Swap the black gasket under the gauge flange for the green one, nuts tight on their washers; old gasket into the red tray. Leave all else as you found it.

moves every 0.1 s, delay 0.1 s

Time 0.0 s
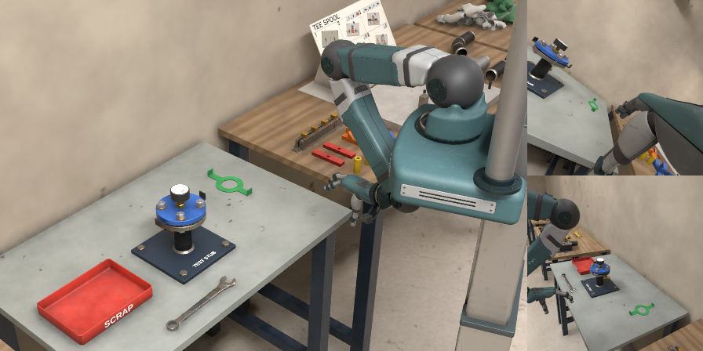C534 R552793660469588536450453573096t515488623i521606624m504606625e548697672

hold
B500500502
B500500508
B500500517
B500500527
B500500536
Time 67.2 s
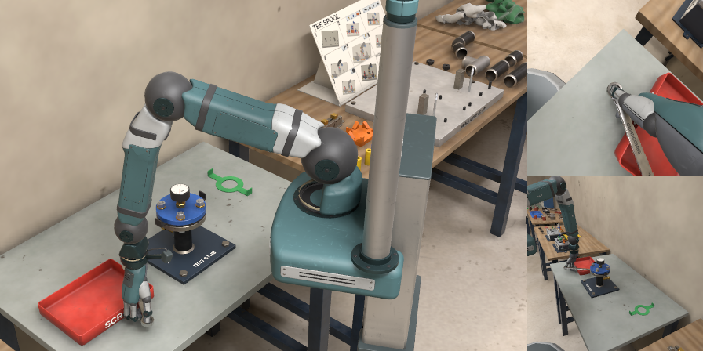C534 R436824604544580541442560446000t564595580i523580605m505584611e455681597

R504500500500505500500t499501500
Rt500501500
hold
Ri500497498m500496498
Rt500499500i499487493m500486492
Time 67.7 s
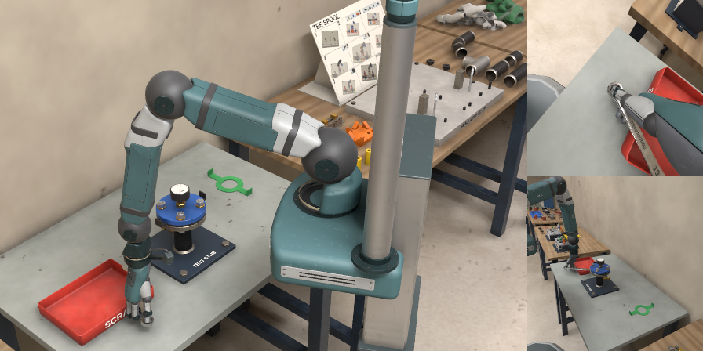C534 R438824604547580538438560450000t564596580i523580605m505584611e455681597

Rm500486492
Ri500488492m500487491
Ri500497498m500497498
Rt501500500i500497497m500496497
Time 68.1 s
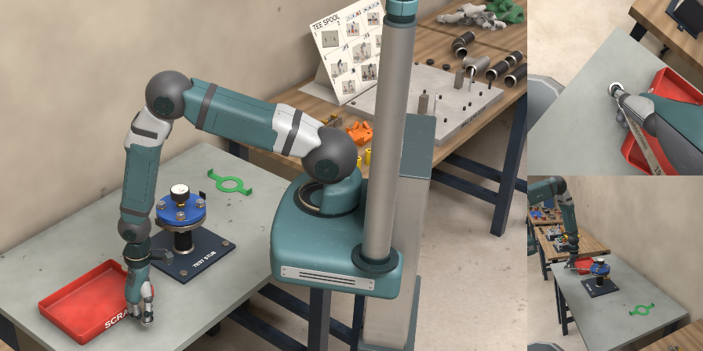C534 R438824604547580538438560450000t564596579i523567597m505569602e455681597

Ri500496496m500495496
Ri500495496
Ri500495496m500495495
Ri500495496m500495495
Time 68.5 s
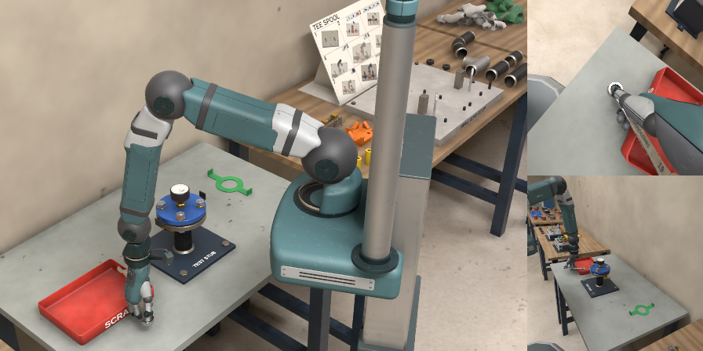C534 R438824604547580538438560450000t565595580i523564594m505564599e455681597

Ri500496496
hold
Rm501497497
hold
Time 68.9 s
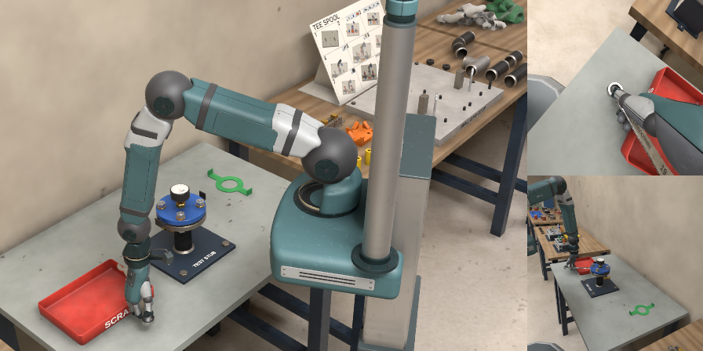C534 R438824604547580538438560450000t565595581i523562592m504561596e455681597

Ri500499499m500499499
Rm500499499
R500493500
R500484500
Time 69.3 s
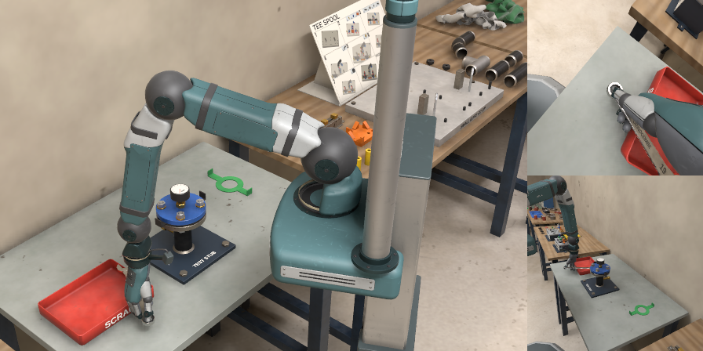C534 R438824604547580538438560450000t565595581i523562592m505559595e455681597

R500470500i500499499
R501455500500501500500
R506444501500507500500
R514439502500515500500
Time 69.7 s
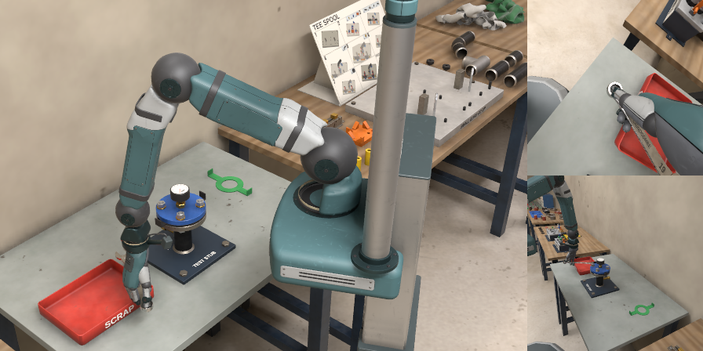C534 R438810604547580537437560451000t565595580i523563592m505558595e459671597

R525447503500525500500
R533462504500533500500
R532477505500532500500i500499499
R524484504500525499500
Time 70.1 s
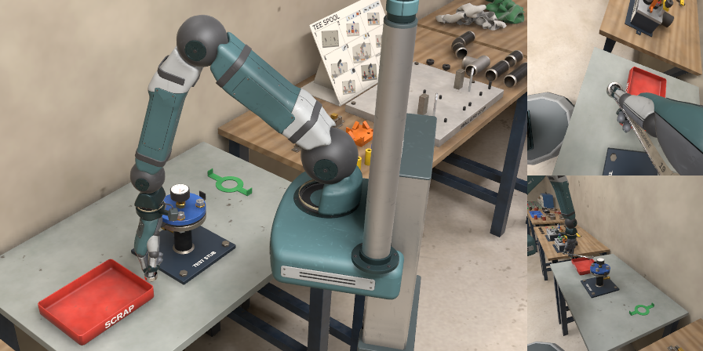C534 R449791605557580518423560477000t565595580i523563592m505558595e472652598

R513490502500515499500
R505496500
hold
R500500500
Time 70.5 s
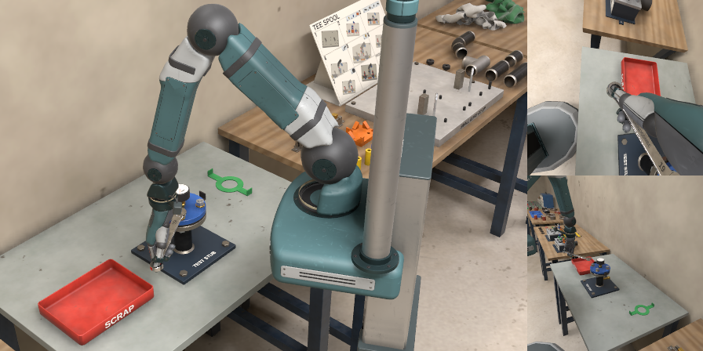C534 R455788605560580507421560491000t565595580i523563592m505558595e477647599

hold
hold
hold
R501507501500501500500
R502515502
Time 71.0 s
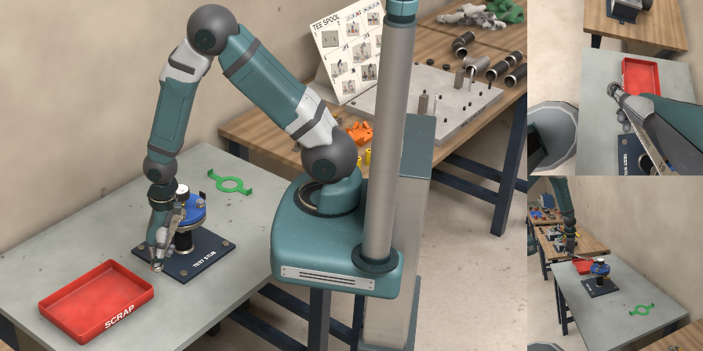C534 R454788605560580507421560491000t565595580i523564592m505558595e477647599

R502517506500501501500
R500514510501501501500
R499508512
R499503512
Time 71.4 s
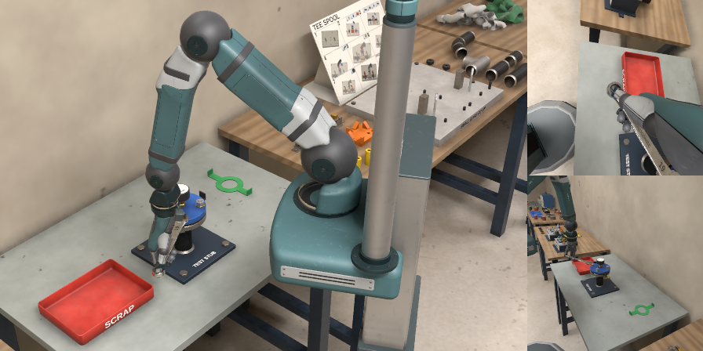C534 R455795608560580506421560492000t565595580i523564592m505558595e473651602

R499500512
R499499511
R499499507
hold
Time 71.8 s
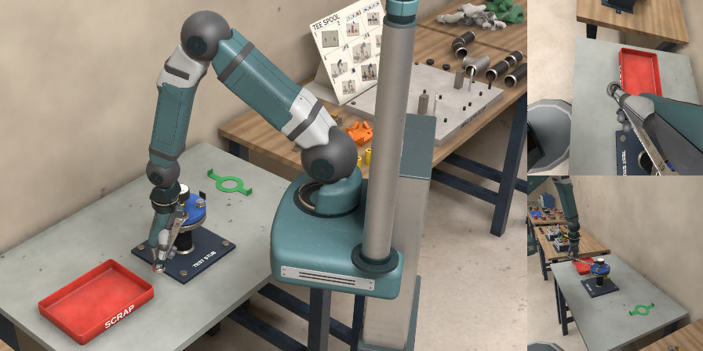C534 R455795612560580506421560492000t566595580i523564592m505558595e473653605

hold
R506499502500495500500
R514499504500489500500
R523499506500482500500
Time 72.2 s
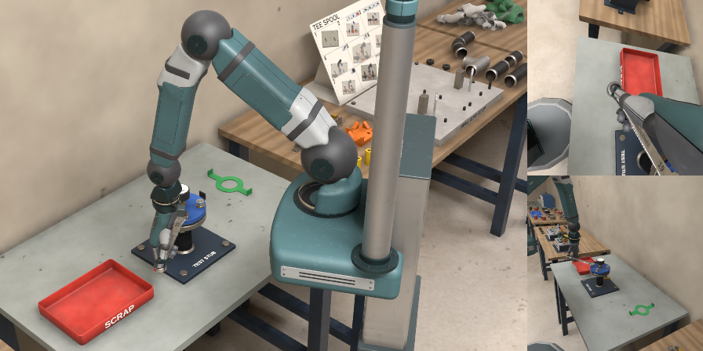C534 R456795613560580509421560489000t566595579i523564592m505558595e474652605

R532500508500477500500
R538500512500475500500i500498499m500499499
R536500514500475500500
R530500516500476500500i499497499
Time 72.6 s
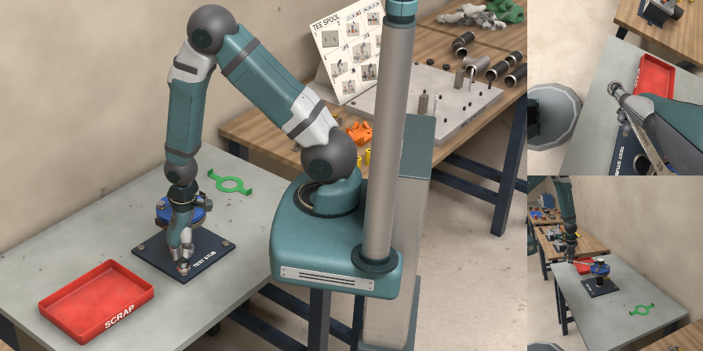C534 R467795616554580526428560466000t566596578i523565593m505558594e477650607

R525500518500477500500
R522500519500478500500
R521500520500478500500
R518499521500479500500
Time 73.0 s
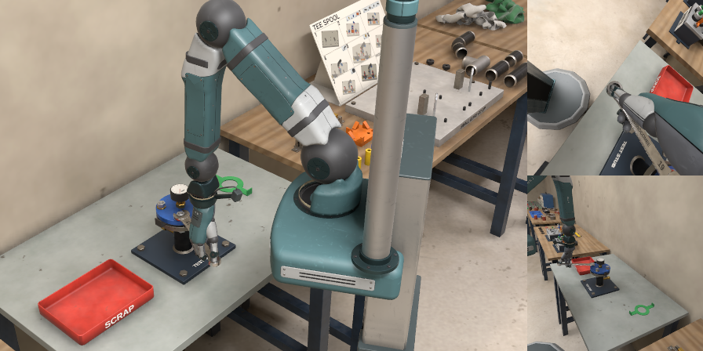C534 R477795624543580542443560444000t567595579i522563593m505557594e481649613

R516499521500480500500
R512499519500483500500
R509500515500488500500
R504500508500494500500
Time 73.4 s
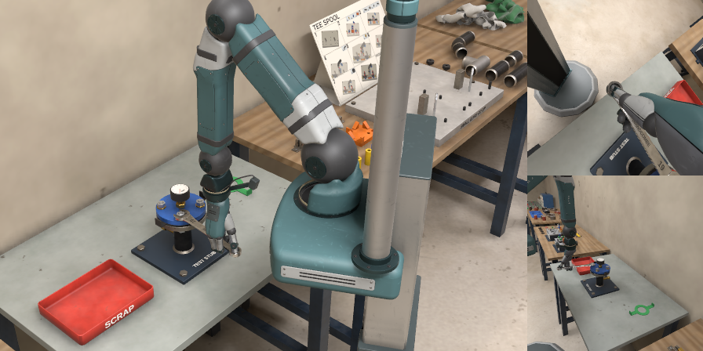C534 R483795632531580552459560431000t567595579i522563593m505557594e485648619

R501500503
hold
hold
R506499497
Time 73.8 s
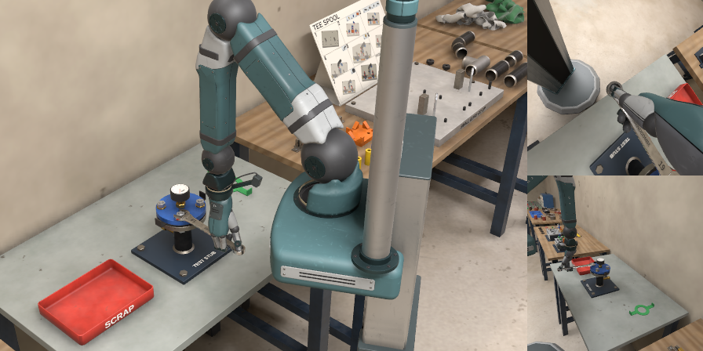C534 R484795633529580553462560430000t566595579i522563593m505557594e486649620

R512499493
R517497490500500500500
R514493490
R497486487500502500500
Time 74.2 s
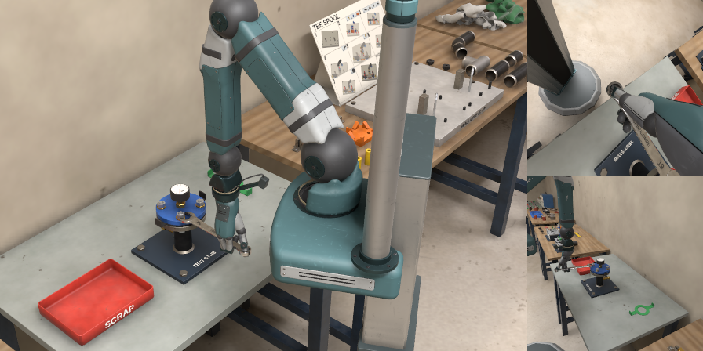C534 R488794630529580553461560430000t566595580i522563593m505557594e487648620

R475481482500505500500
R453485475500509500500
R439494471501512501500
R432505470501515501500m500499499
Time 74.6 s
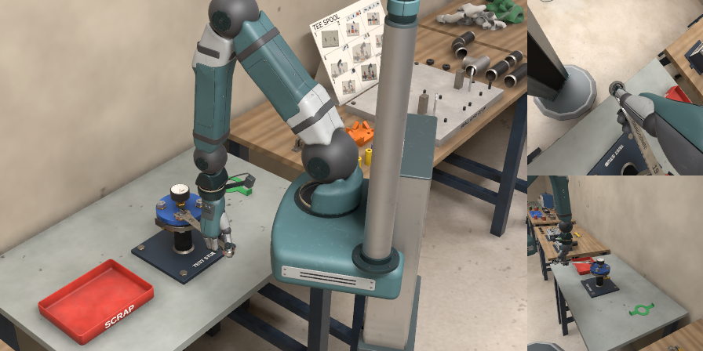C534 R477788622534580550455560434000t565596579i522563593m505557594e486643611

R435515470500518500500m500499499
R443530473500519500500
R450544476500517501500
R459553481500515501500
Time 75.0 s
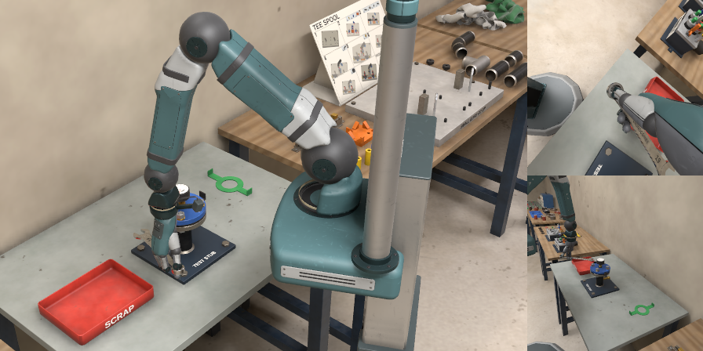C534 R453797610546579540441561447000t566595579i522562592m505557594e473652601

R468553485500512501500
R478543490500509501500
R485530493500506502500
R492516497
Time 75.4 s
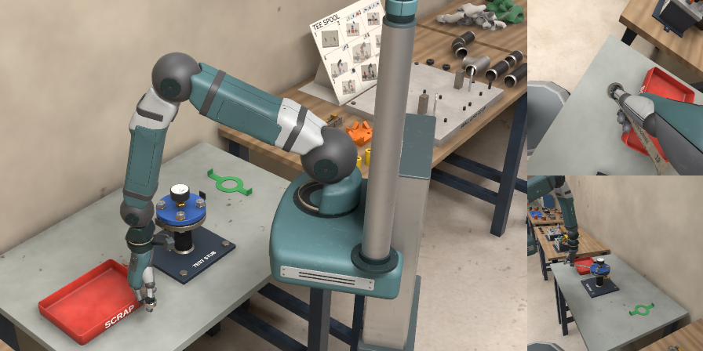C534 R441816604552579532434561456000t566595579i522562592m505557594e459671598

R497506499500501502500
hold
hold
hold
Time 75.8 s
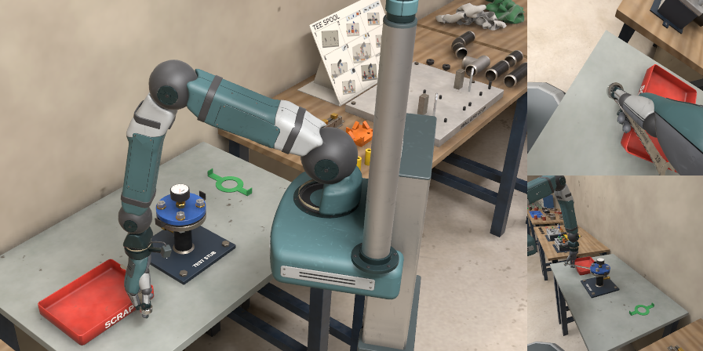C534 R439818604551580532432560458000t566595579i522562592m505557594e457675598

R501507498500503500500
R501514496500506500500
R501516497500505500500
R501513499
R501508500
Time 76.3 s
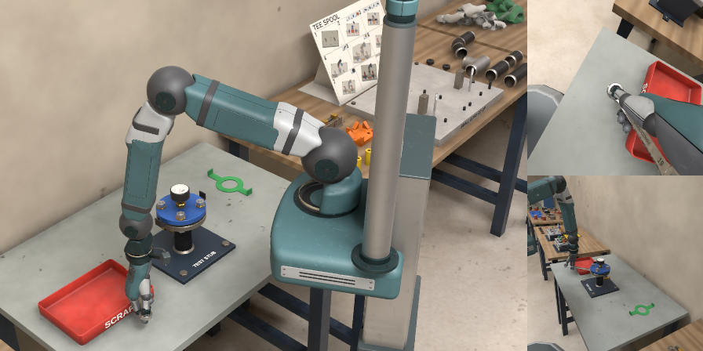C534 R440823603553580529430561462000t566595580i522562592m505557593e456679597

hold
hold
hold
Ri500501501m500501502
Ri501507507m500510509
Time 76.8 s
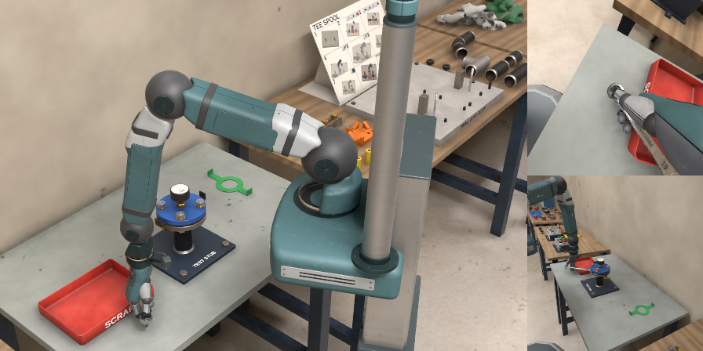C534 R440825603553580529430560462000t565595580i522562592m505557593e455681598

Ri501514511m500519514
Ri501516511m500523514
Ri500512506m499519509
Ri500506503
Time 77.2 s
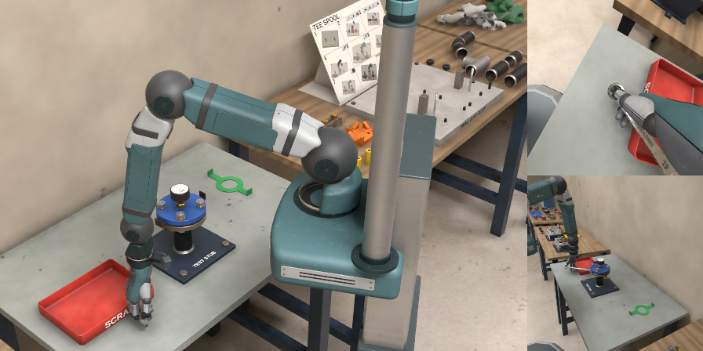C534 R440825603553580529430560462000t564596580i523577603m505576608e455681598

hold
hold
R499500501500497500500
R498498503500492500500
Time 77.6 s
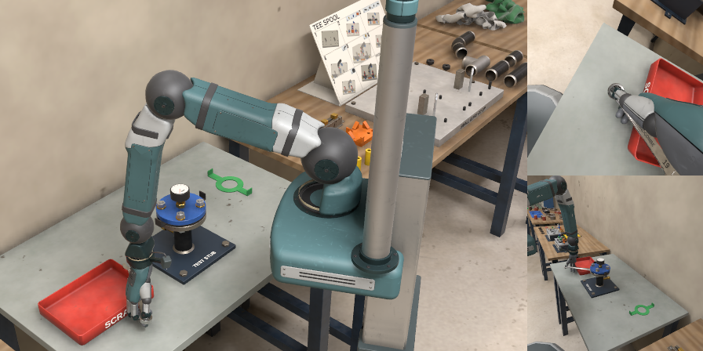C534 R440825603553580529430560462000t564596580i523580605m505584611e455681598

R495498504500486500500
R491498504500481500500
R488499502500478500500
R486499500500478500500
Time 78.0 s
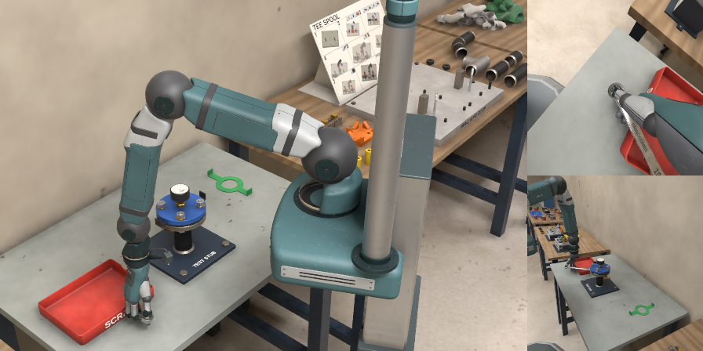C534 R437824605545580539440560448000t564596580i523580605m505584611e455681597

R486499499500478500500
R486498498500478500500
R487498498500479500500
R488498497500481500500
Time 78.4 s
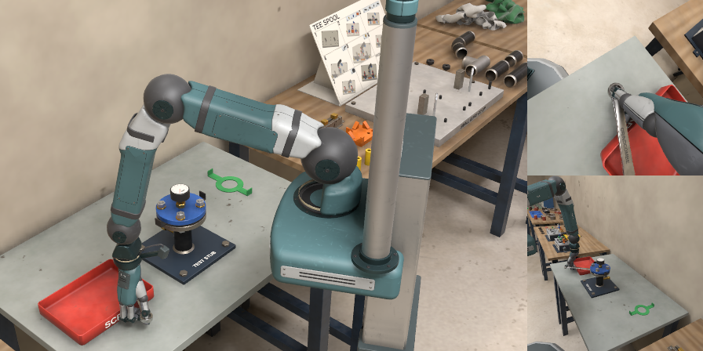C534 R431824604531580552459560431000t564596580i523580605m505584611e454682595

R492496498500486500500
R496493499500492500500
R499490500t501499500
R500489500
